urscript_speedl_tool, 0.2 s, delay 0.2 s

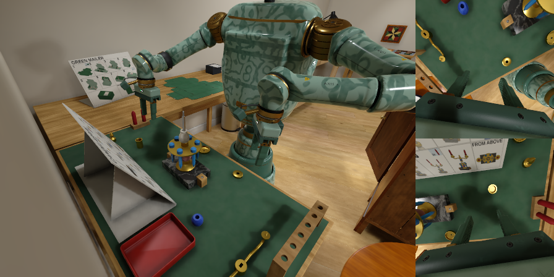R -239 382 767, -5 100 -6, -77 0 64, 54. L 158 363 481, -8 100 0, 1 0 100, 66. Base. Camera 546, 1 54 84, 100 -3 0

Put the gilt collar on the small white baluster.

speedl(in_tool([0.050, 0.228, 0.044, -0.01, -0.07, 0.17]), a=5) # right
rq_move(130) # right
speedl(in_tool([-0.011, 0.148, 0.177, -0.09, 0.48, 0.43]), a=5) # left
rq_move(103) # left
set_base([0.000, 0.000, 0.00])
